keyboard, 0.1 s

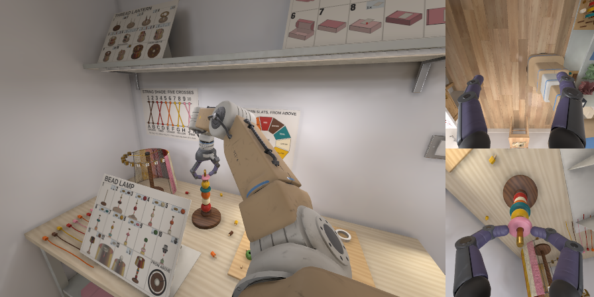R -76 372 688, -7 99 12, -83 0 -55, 34, tips 0 -25 130, 0 25 131. L -516 297 -282, 0 100 0, 36 0 93, 126, tips 0 75 146, 0 -74 147. Base. Head -69 19. Camera 593, 0 33 95, 100 0 0

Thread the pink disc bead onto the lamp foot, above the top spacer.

R> f3 x15
